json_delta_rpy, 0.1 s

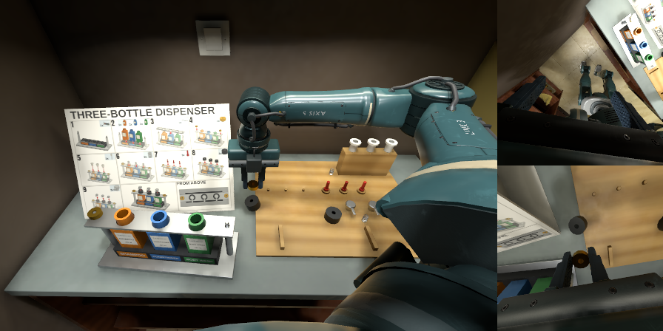R 426 -292 131, 0 0 -100, -56 -83 0, 27. L 331 253 542, 0 0 -100, 0 -100 0, 110. Base. Head -35 41. Camera 98 -48 548, 61 -43 -66, -58 -82 0

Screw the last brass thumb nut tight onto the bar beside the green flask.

{"right": {"position": {"x": -6.5, "y": 13.4, "z": 7.3}, "rotation": {"roll": 0.0, "pitch": -0.1, "yaw": 8.5}, "grip": 0.19}}
